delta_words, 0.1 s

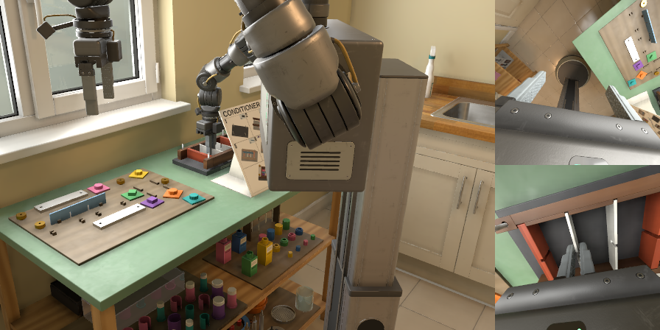R -126 642 1693, 0 100 0, 63 0 77, 10. L -281 241 895, 0 100 0, -2 0 100, 110. Base. Camera 693, 1 38 92, 100 -2 0

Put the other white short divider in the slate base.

R down 1 open 8 L right 0 B500500500
